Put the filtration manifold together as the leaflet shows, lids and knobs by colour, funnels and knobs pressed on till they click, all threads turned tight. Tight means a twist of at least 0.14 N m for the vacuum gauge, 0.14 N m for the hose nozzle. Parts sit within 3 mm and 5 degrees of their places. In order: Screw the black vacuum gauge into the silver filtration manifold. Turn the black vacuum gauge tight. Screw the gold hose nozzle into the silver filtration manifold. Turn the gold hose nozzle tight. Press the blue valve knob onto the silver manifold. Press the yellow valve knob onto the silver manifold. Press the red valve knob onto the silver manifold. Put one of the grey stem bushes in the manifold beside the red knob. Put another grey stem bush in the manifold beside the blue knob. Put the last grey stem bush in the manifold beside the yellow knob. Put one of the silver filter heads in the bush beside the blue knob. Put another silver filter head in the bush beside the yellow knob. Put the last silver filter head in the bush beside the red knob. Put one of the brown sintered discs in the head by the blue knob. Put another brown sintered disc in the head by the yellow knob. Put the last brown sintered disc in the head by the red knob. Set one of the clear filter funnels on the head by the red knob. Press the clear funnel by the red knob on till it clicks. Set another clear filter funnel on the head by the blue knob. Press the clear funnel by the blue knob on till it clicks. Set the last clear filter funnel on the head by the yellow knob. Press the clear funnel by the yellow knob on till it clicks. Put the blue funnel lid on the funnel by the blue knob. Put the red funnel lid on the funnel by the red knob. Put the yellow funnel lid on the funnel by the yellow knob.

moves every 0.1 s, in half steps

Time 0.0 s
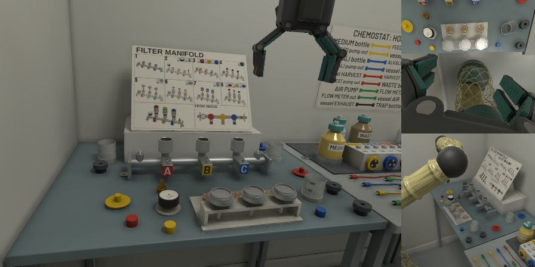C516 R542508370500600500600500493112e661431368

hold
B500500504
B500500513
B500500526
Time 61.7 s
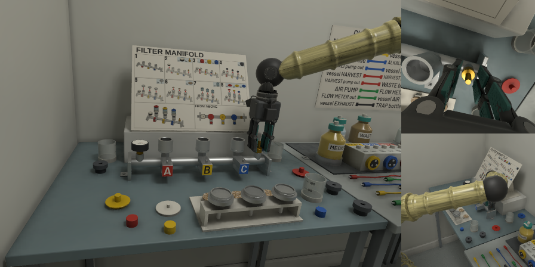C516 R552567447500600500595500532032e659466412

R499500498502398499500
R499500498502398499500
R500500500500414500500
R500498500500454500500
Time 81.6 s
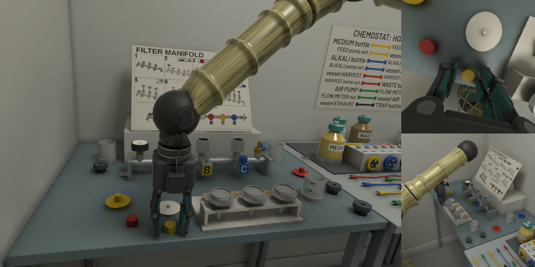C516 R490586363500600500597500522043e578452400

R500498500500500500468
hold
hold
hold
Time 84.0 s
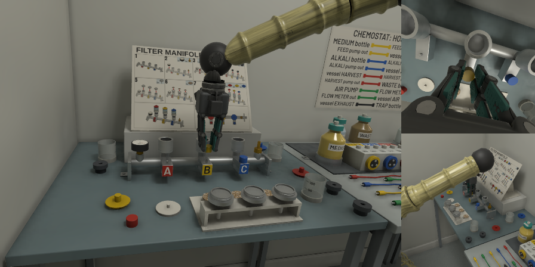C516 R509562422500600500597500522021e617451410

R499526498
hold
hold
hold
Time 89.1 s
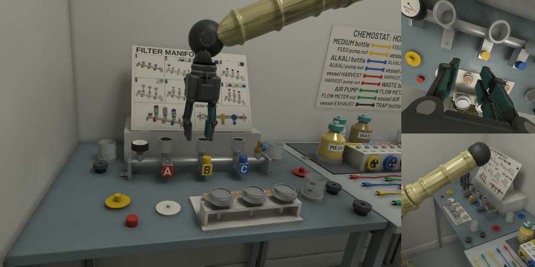C516 R500551408500600500597500522043e611445406

R445532421
R445532421
R445532421
R445532421
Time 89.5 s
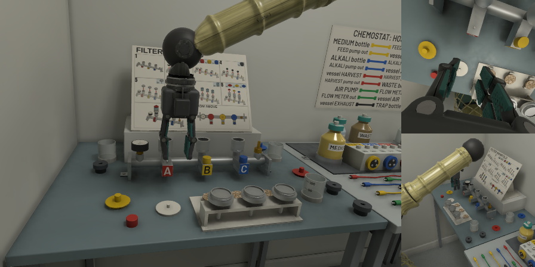C516 R487558391500600500597500522043e595445403

R446532423
R444534424e422508473
R444536424
R449546430
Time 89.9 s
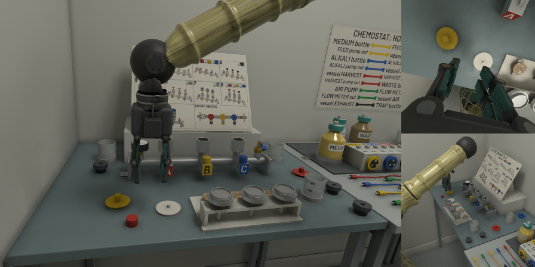C516 R475565374500600500597500522043e577447397

R457554440
R474552462
R490544485
R499524498
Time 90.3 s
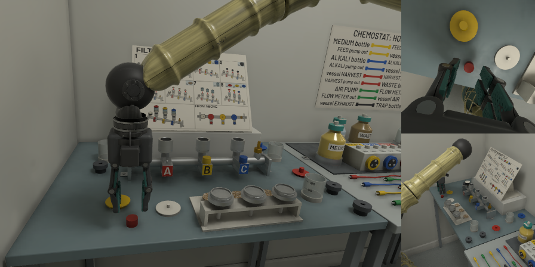C516 R469576365500600500597500522043e567454394

hold
hold
hold
R501512502
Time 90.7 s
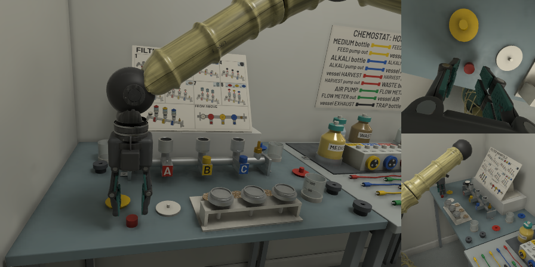C516 R469577365500600500597500522043e567454395

R503526500
R503530500
R500528500
R499522498
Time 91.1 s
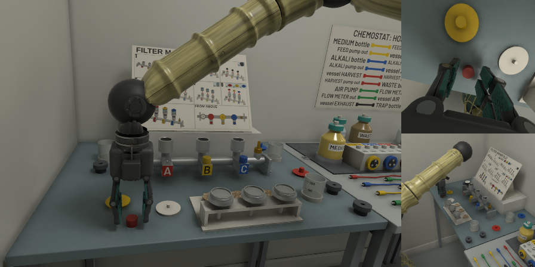C516 R469583366500600500597500522043e565458395

R499516498
R500508500
hold
hold
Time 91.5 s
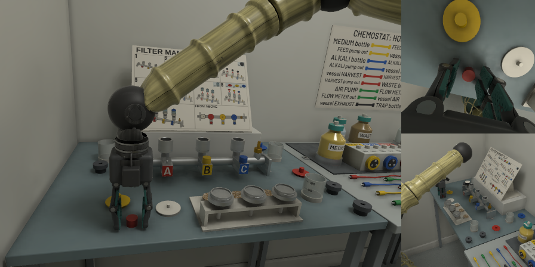C516 R469586366500600500597500522043e564459395

R500498500500500500468
R500500500
Re496494495
hold
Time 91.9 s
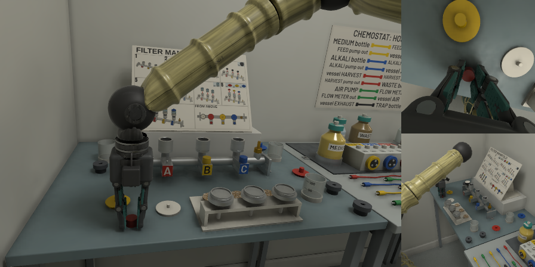C516 R469586366500600500597500522022e564458395

hold
hold
hold
hold
R501484502
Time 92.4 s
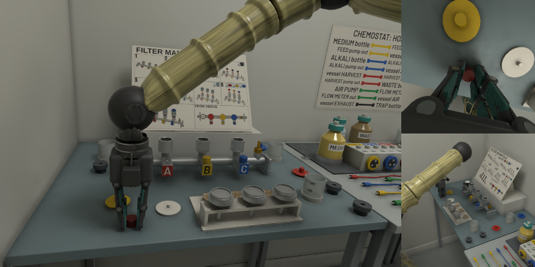C516 R469585366500600500597500522021e564458395

R502468509
R508452529
R512444550
R515440567
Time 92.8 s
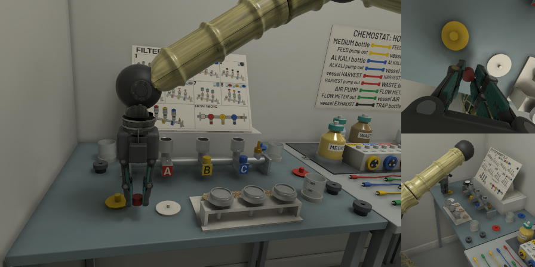C516 R471574374500600500597500522021e570454397

R520442579
R519446585
R519448585
R519448585e546486512
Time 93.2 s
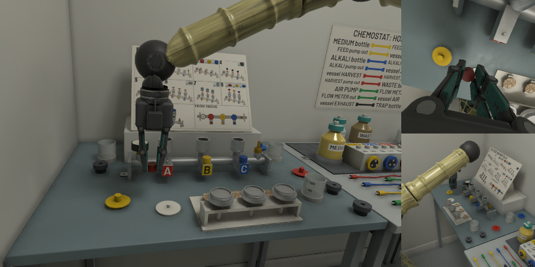C516 R476563392500600500597500522021e583452401

R519446585e540486509
R521448586
R521460583
R515502567
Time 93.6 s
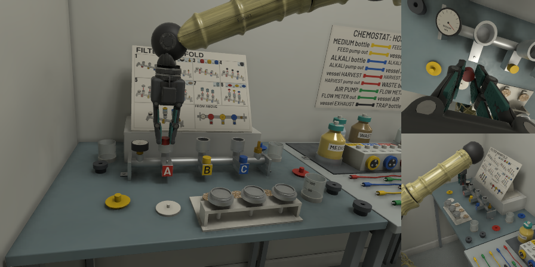C516 R480553411499600500597501522021e592450404

R509544547
R503558523502500499500
R501548507
R500526497
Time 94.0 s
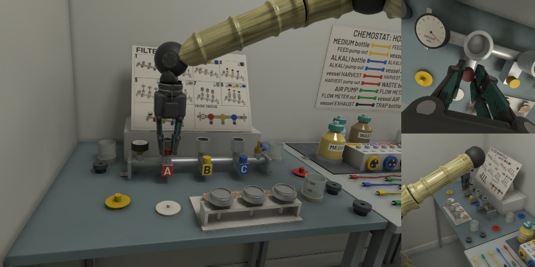C516 R481564415500600500597500522021e591456406

R500508497
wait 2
R500502497
R500506497
R500510497
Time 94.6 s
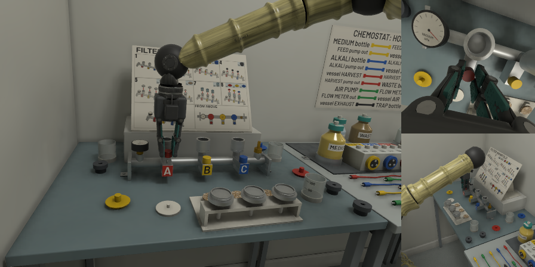C516 R481565415500600500597500522021e591457407

R499512498
R500512500
R500510500
R500510500
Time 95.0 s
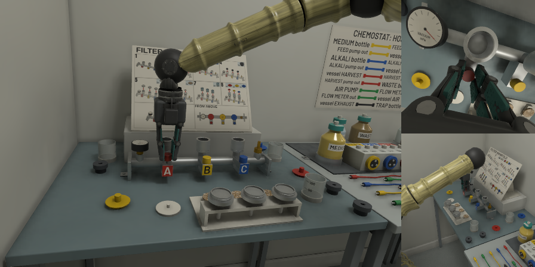C516 R481568415500600500597500522021e590459407

R500510500
R500512500
R502512499
R500510500
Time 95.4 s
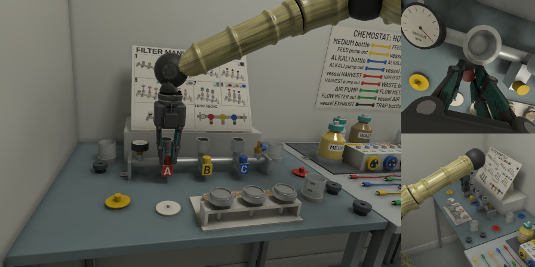C516 R481570415500600500597500522021e590460407

R499514498
R499518498e493502498
R500522500
R500526500
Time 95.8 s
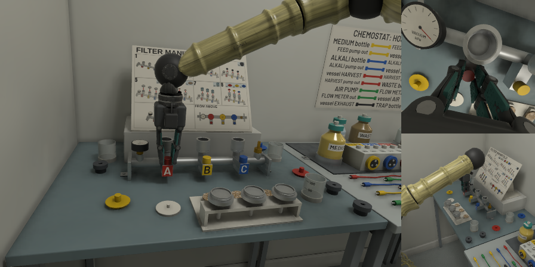C516 R481570415500600500598500522021e589459407

R500530500
R500536500
R500540500
R497504503
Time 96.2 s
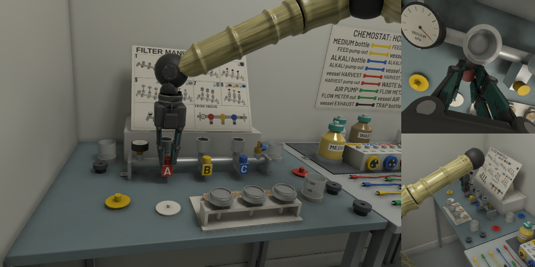C516 R481570415500600501598500522021e589460407

R498504501
hold
hold
hold
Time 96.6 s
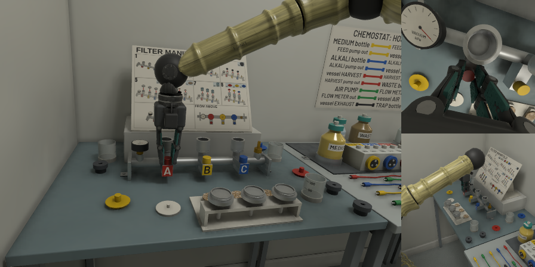C516 R481570415500600500598500522021e590460407

hold
R499500498
R499496498
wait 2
R500498500
hold
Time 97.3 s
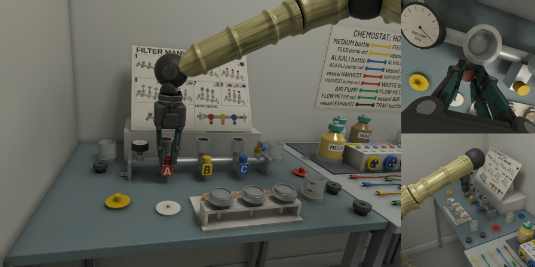C516 R481570415500600500598500522021e590459407

hold
hold
R500500500
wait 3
R500500500500500500511
hold
hold
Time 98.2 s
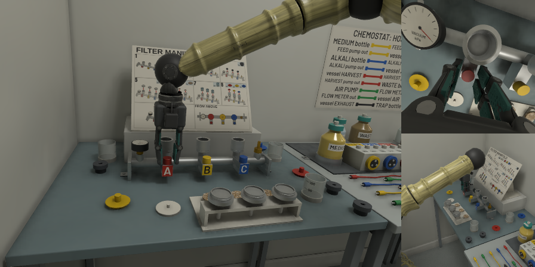C516 R481570415500600500598500522032e590459407

hold
hold
hold
R499478498
R499454498
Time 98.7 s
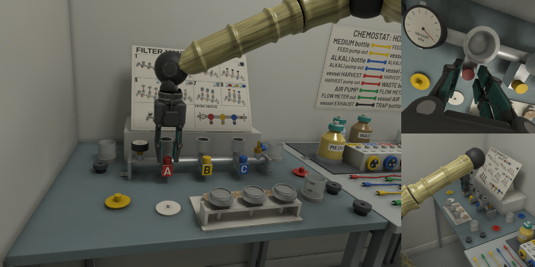C516 R481567415500600500598500522032e590459407

R499428498
R494416499500500500528
R464430506
R428456512
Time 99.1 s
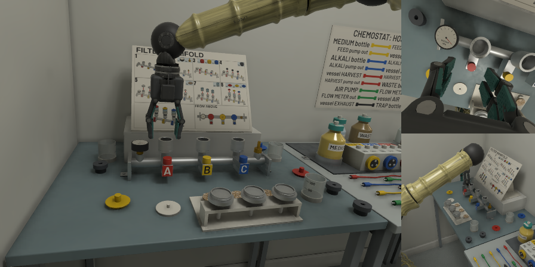C516 R476551416499600500598501522060e591453405

R406482514
R402496515
R403502516e402536468
R403506519
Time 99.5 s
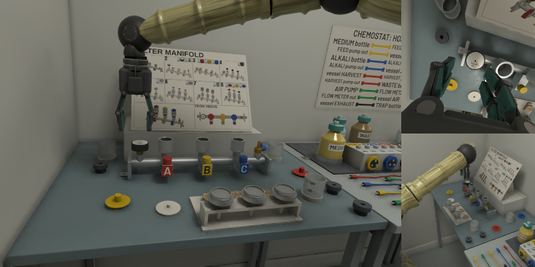C516 R455550420500600499598500522060e572459399

R403514516
R404522515
R412538515
R425558512
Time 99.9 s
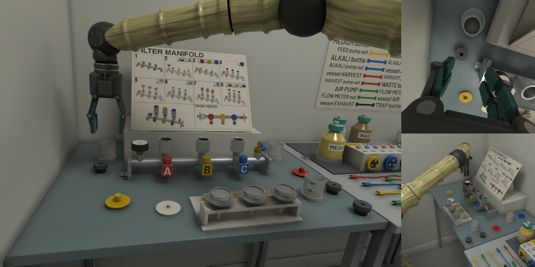C516 R435556423500600499597500522060e551473390

R448578509
R472588507
R491576505503500500500
R498554501
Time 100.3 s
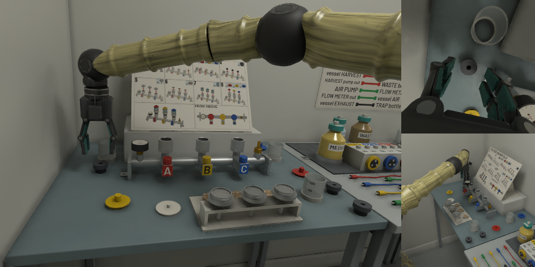C516 R429573424501600500597500522060e541488385

R500526500
hold
hold
hold
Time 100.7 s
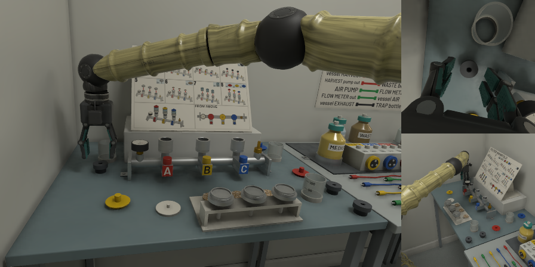C516 R429575424500600500597500522060e540490385

R500512500
R503524500
R503528500
R500524500
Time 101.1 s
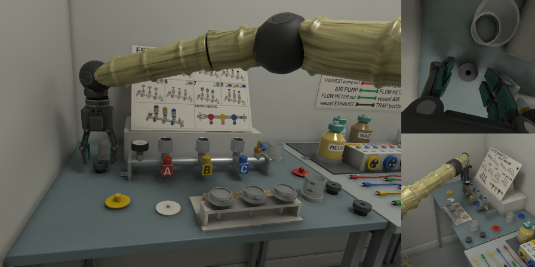C516 R430580424500600500597500522060e540492385

R499520498
R500516497
R502508499
hold
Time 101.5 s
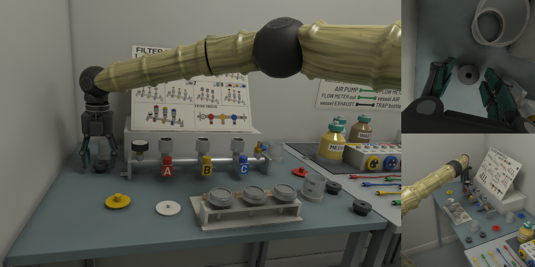C516 R430583424500600500597500522060e540494385

hold
R500500500500500500475
hold
hold
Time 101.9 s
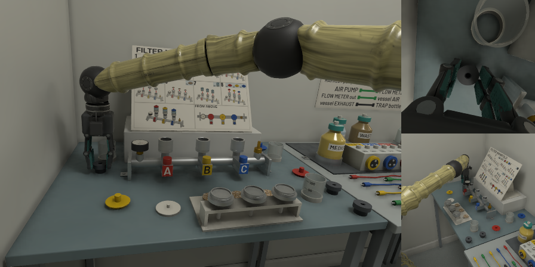C516 R430583424500600500597500522039e540494385

hold
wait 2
R500484500e499486498
R500464500e502472499
R502436499
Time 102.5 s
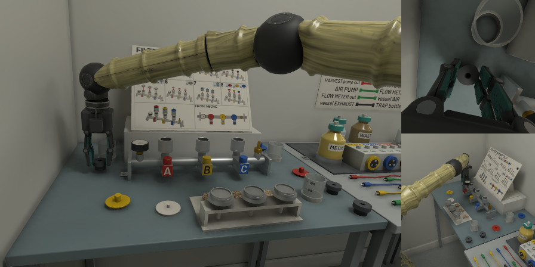C516 R430579424500600500597500522039e540491385

R507416499
R525406503
R545410502
R563418505
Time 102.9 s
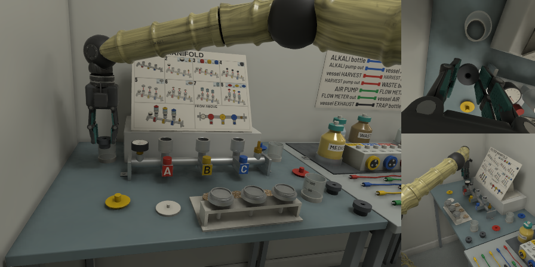C516 R435560425500600501597500522039e548477389

R577430507e581424540
R589446508e591428540
R597458509e597440540
R601464511e600448538
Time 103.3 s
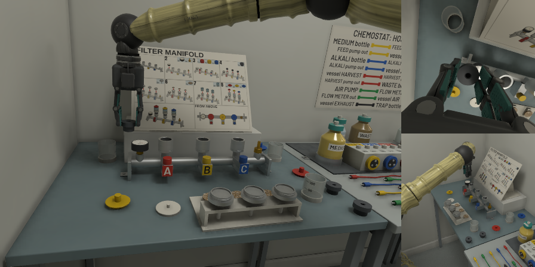C516 R453548426500600501597500522039e568461398

R601472511e598456532
R600486509e595466529
R592506509e584480525
R557528508e548498518
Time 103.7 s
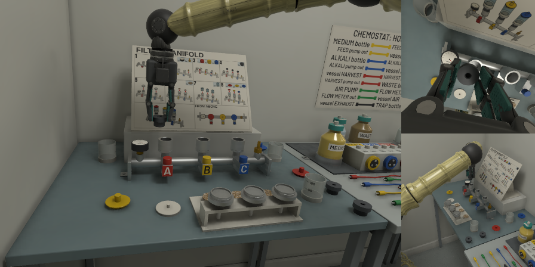C516 R475544428499600501597500522039e589453404

R522542502
R502530499499500498500
hold
R500498500
